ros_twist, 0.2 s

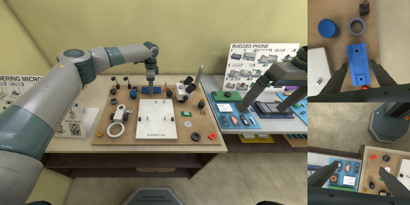R 404 -383 241, 0 0 -100, 0 100 0, 128. L 735 16 35, 0 0 -100, 100 0 0, 72. Base. Head 0 48. Camera 134 -2 570, 67 0 -74, 0 -100 0

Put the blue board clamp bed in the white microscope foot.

right_twist: {linear: {x: 0.000, y: 0.000, z: 0.000}, angular: {x: 0.00, y: 0.00, z: 0.00}}
right_gripper: {position: 0.128}
left_twist: {linear: {x: 0.000, y: 0.000, z: 0.005}, angular: {x: 0.01, y: 0.01, z: 0.00}}
left_gripper: {position: 0.054}
cmd_vel: {linear: {x: 0.000, y: 0.000}, angular: {z: 0.00}}
head: {pan: 0.00, tilt: 0.00}
